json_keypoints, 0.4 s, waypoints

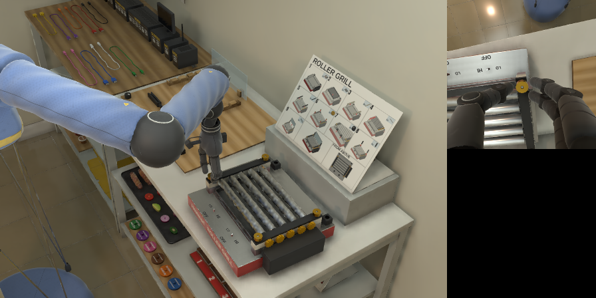R 617 -512 1021, 0 0 -100, 37 93 0, 30, tips 0 -27 177, 15 25 178, -15 25 178. Base. Camera -150 -1535 2160, 48 61 -63, 78 -62 0
{"arm": {"points": [616.4, -512.8, 1141.3, 607.3, -535.5, 1021.2, 625.7, -489.5, 1021.4], "thumb": [0.0, -27.1, 176.7], "index": [15.2, 24.6, 178.3], "middle": [-15.2, 25.3, 178.4]}, "base": [0.0, 0.0, 0.000]}

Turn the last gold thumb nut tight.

{"arm": {"points": [617.9, -512.6, 1137.7, 616.3, -536.6, 1017.6, 619.3, -487.5, 1017.8], "thumb": [0.0, -27.2, 176.7], "index": [15.2, 24.3, 178.3], "middle": [-15.2, 25.7, 178.1]}, "base": [0.1, 0.1, 0.001]}
